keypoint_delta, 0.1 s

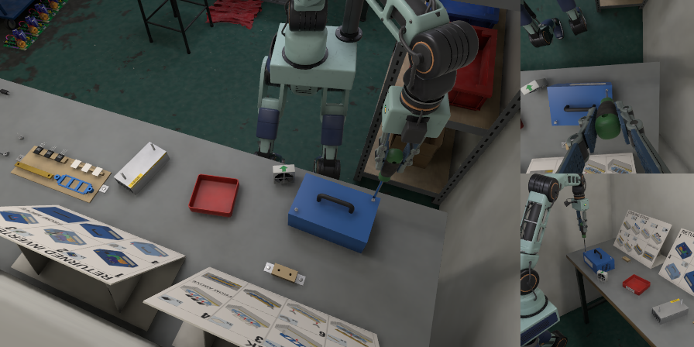R 241 622 414, 1 100 0, 98 -1 -19, 30. Base. Camera 875, -5 84 53, 100 5 0

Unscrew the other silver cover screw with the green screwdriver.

R499501500534500503466500496 B500500500
